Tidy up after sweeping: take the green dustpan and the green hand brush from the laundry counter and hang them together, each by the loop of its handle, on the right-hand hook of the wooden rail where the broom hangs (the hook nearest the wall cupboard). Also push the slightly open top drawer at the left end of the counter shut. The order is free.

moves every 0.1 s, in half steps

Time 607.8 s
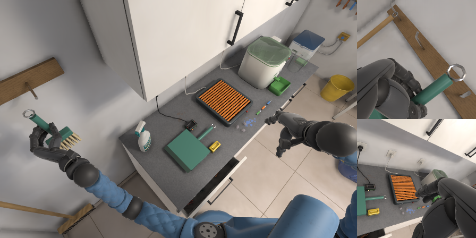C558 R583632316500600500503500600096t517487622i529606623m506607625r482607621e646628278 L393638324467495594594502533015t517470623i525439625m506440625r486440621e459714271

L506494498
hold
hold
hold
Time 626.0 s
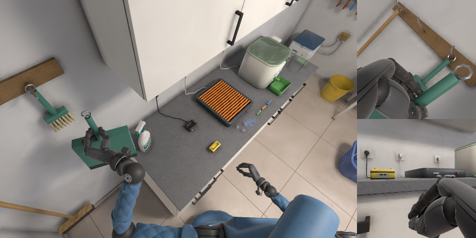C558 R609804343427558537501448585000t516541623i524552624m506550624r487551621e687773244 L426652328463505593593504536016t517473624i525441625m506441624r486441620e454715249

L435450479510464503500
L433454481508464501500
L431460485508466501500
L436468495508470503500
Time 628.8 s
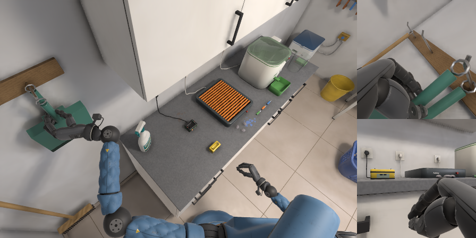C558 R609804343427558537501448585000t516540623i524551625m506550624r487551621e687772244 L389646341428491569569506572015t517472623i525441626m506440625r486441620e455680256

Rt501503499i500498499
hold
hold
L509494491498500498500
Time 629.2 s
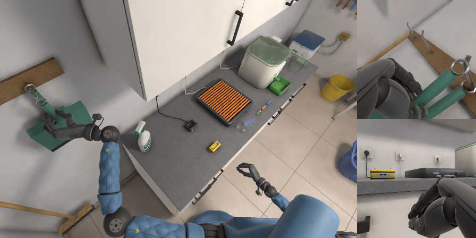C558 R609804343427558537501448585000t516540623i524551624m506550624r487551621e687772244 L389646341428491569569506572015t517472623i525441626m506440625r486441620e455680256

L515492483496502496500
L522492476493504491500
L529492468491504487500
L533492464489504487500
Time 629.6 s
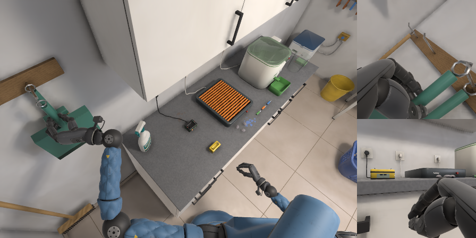C558 R609804343427558537501448585000t516540623i524551624m506550624r487551621e687772244 L394645335430500571571505570016t517472624i525440626m506440625r486442620e453684253

L533486466489506487500
L526478474491504489500
L518472481494502494500
L509472491
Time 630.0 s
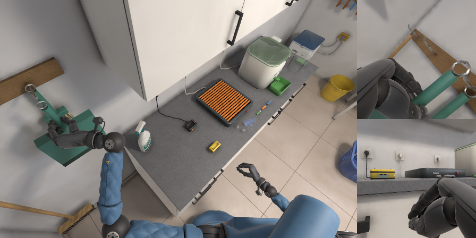C558 R609804343427558537501448585000t516540623i524551624m506550624r487551621e687772244 L399641331432509573573504568016t517472624i525440626m506440625r486442620e453685251

L502478496
L502486498
Lt504467487m500510495r500501500
hold
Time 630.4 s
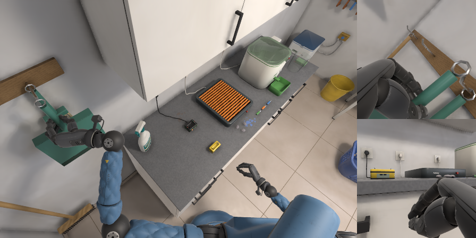C558 R609804343427558537501448585000t516540623i524551624m506550624r487551621e687772244 L398640331432509573573504568016t517472624i525440626m506440625r486441620e453683251

hold
hold
hold
L506496496
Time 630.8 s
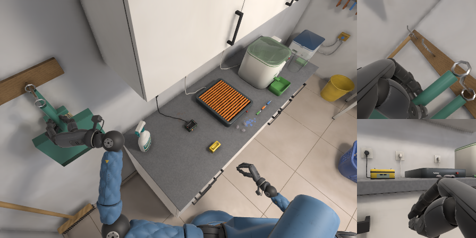C558 R609804343427558537501448585000t516540623i524551624m506550624r487551621e687772244 L398640331432509573573504568016t517472624i525440626m506440625r486441620e453683251

hold
hold
hold
L494496502502498502500
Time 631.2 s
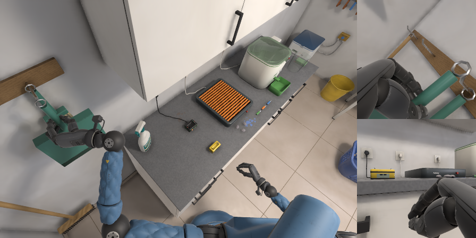C558 R609804343427558537501448585000t516540623i524551624m506550624r487551621e687772244 L399640331432509573573504568016t517472624i525440626m506440625r486441620e453683251

L485496509504496504500
L483496513504494506500
L487496513
L489496511502498502500
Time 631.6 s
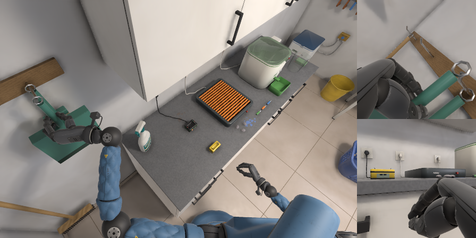C558 R609804343427558536501448585000t516540623i524551624m506550624r487551621e687772244 L394640334429505570571505571016t517472624i525440626m506440625r486441620e454680253

L491496509
L491500507
Ri500498500 L491502507
L494504506
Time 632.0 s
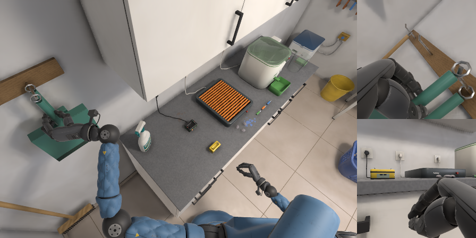C558 R609804343427558537501448585000t516540623i524552625m506550624r487551621e687772244 L392641337429505570570505571016t517472624i525440626m506440625r486441620e455677254

Ri500498499 L496504506
L496506506
L496506506
L494504506
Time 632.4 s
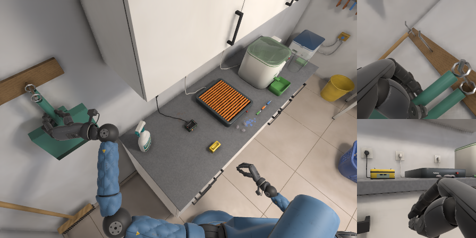C558 R609804343427558537501448585000t516541623i524552625m506550624r487551621e687772244 L390643339429505570570505571016t517472624i525440626m506440625r486441620e455677255

L493502508
L496504506
L498504502
L500502498
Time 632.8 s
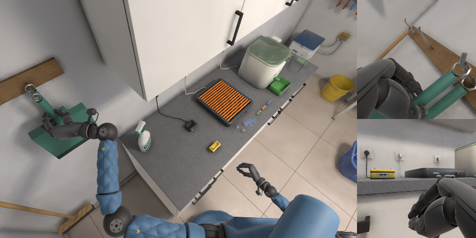C558 R609804343427558537501448585000t516541623i524552625m506550624r487551621e687772244 L388645341429505570570505571016t517472624i525440626m506440625r486441620e456676257

hold
hold
Lt502475492i499517494m500508497r500501500
Rt500494501i501507502m500508502r499508501 Lt501491498i500506498m500503499
Rt500479502i502522502m500523502r498521501 Lt500501500i500499500m500499500r500499500
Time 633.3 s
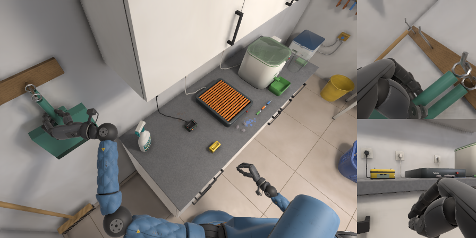C558 R609804343427558537501448585000t516540623i524553625m506552625r487553621e687772244 L388645341429505570570505571017t517473624i525440626m506440625r486441620e456676257

Rt500471501i503530500m500532500r497532500 Lt500501500i500499500m500499500
Rt500474499i502522499m500525499r498524499 Lt500501500i500498500m500498500r500497500
Ri501514498 Lt500501500i500498500m500498500r500497500
Rt500493499m500506499r500505499 L502496498t500504499i501493499m500494499r499494500
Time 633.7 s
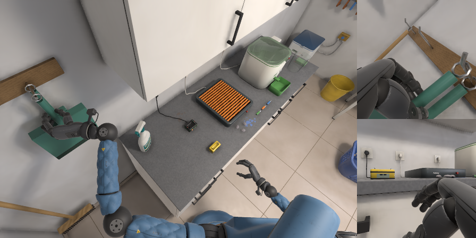C558 R609804343427558537501448585052t516512624i527580625m506582625r484582622e687772244 L388645341429505570570505571021t517475624i525438626m506438625r486439620e456676257

Lt500508499i501488499m500490499r499490500
Rm500501500 Lt500512500i501485499m500486500r499486501
Ri500501500 Lt500514500i502484499m500484500r498482501
Li501488500m500487500
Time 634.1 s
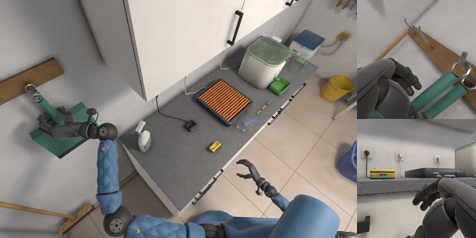C558 R609804343427558537501448585060t516508623i527584625m506585625r484585621e687772244 L388645341429505570570505571043t517485623i526424625m506425625r485426621e456676257

Lt500505500r499491500
hold
hold
hold
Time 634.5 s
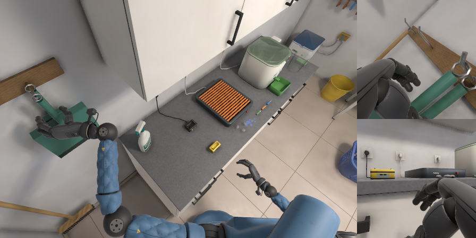C558 R609804343427558537501448585061t516508623i527585625m506585625r484585621e687772244 L388645341429505570570505571060t517492624i527415625m506415624r484415621e456676257

hold
hold
hold
L504496494
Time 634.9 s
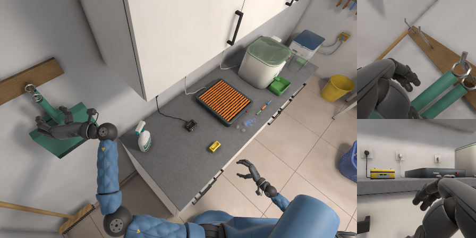C558 R609804343427558537501448585061t516508623i527585625m506585625r484585621e687772244 L388645341429505570570505571060t517492624i527415625m506415624r484415621e456676257

L515498485
L526498474
L537500461
L550500450
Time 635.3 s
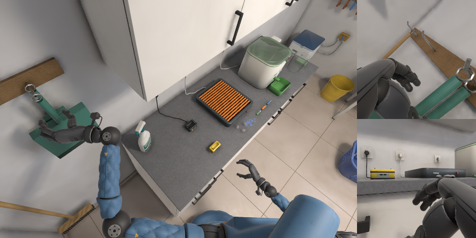C558 R609804343427558536501448585061t516508623i527585625m506585625r484585621e687772244 L393645336429505570570505571060t517492624i527415625m506415624r484415621e454682253

L559502440
L563502437
L559502442
L550500450
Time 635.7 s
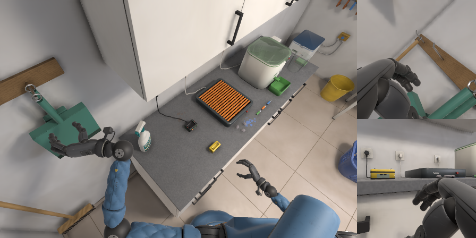C558 R609804343427558536501448585061t516508623i527585625m506585625r484585621e687772244 L406647323429505570571505571060t517492624i527415625m506415624r484415621e452696249

L537500463
L526500474
L513498485
hold
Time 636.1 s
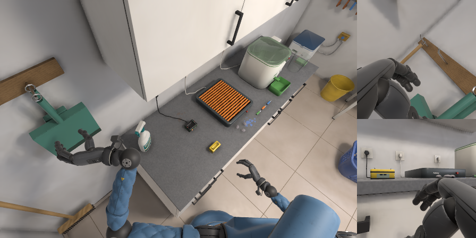C558 R609804343427558536501448585061t516508623i527585625m506585625r484585621e687772244 L412647318429505570570505571060t517492624i527415625m506415624r484415621e452702249

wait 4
R502498498
R504498498
hold
R502498498
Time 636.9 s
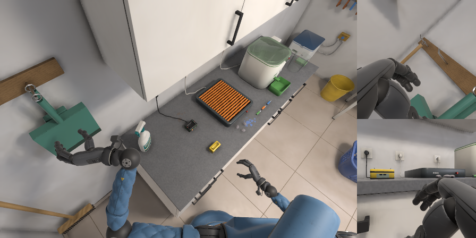C558 R609804343427558537501448585061t516508623i527585625m506585625r484585621e688772244 L411647318429505570570505571060t517492624i527415625m506415624r484415621e452702249

hold
hold
hold
hold
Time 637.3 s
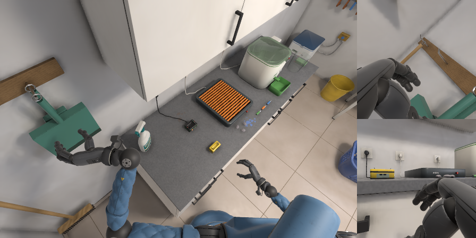C558 R609804343427558537501448585061t516508623i527585625m506585625r484585621e688772244 L411647318429505570570505571060t517492624i527415625m506415624r484415621e452702249

hold
hold
hold
hold
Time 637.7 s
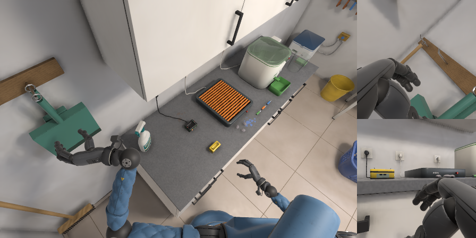C558 R609804343427558537501448585061t516508623i527585625m506585625r484585621e688772244 L411647318429505570570505571060t517492624i527415625m506415624r484415621e452702249

done
